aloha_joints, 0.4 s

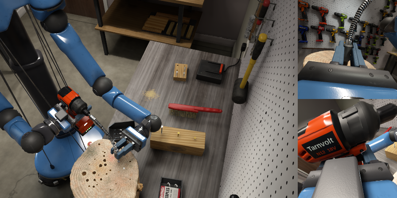R joints -23 41 84 91 -91 -35, 490 202 408, -42 91 0, 85 40 -34, 62. L joints 24 37 59 106 -87 96, 690 256 300, 41 -87 28, -90 -43 -1, 21. Torso joints 738. Base. Camera 1134 203 1214, -55 24 -80, 42 91 -2
[0.425, 0.654, 1.036, 1.850, -1.525, 1.674, 0.22, -0.406, 0.722, 1.462, 1.590, -1.593, -0.606, 0.66, 0.738, 0.000, 0.000, 0.000]

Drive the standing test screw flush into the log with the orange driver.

[0.428, 0.656, 1.010, 1.834, -1.539, 1.659, 0.00, -0.405, 0.723, 1.449, 1.586, -1.598, -0.604, 0.60, 0.738, 0.000, 0.000, 0.000]
